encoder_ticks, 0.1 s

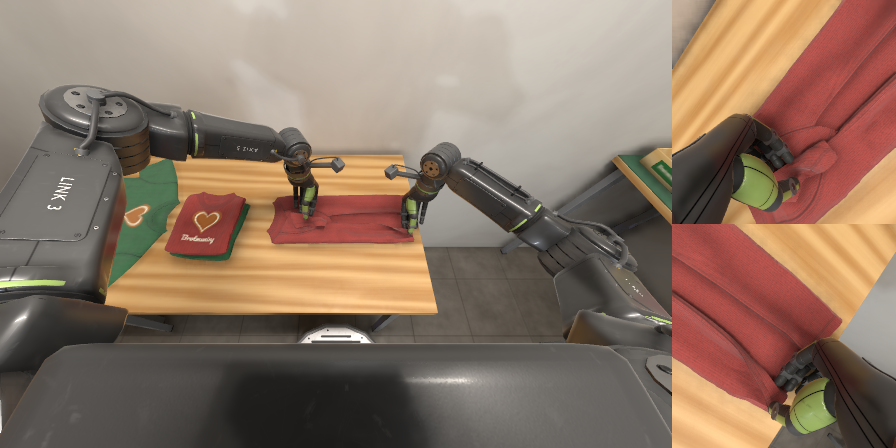R joints 50 41 -59 92 62 -94 43, 431 -213 33, -62 1 -79, 79 0 -62, 19, tips 15 30 124, 21 63 126, 4 65 125, -13 64 122, -28 65 110. L joints 94 19 -122 82 -83 58 -131, 471 83 46, -55 12 -83, -81 17 56, 18, tips 15 -30 124, 21 -61 125, 4 -64 125, -12 -62 122, -28 -65 110. Torso joints 462. Base. Head 0 58. Camera 93 -1 596, 53 0 -85, 0 -100 0
2615,2512,1379,3100,2752,981,2533,19,15,30,124,21,63,126,4,65,125,-13,64,122,-28,65,110,3117,2260,658,2976,1100,2709,554,18,15,-30,124,21,-61,125,4,-64,125,-12,-62,122,-28,-65,110,462,0,0,2048,2048,2708

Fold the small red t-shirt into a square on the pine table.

2615,2512,1379,3100,2752,981,2534,22,15,28,125,20,66,125,4,66,125,-13,64,122,-27,67,109,3117,2260,658,2976,1100,2709,554,22,15,-28,124,21,-65,125,4,-65,125,-13,-65,122,-28,-66,110,462,0,0,2048,2048,2708
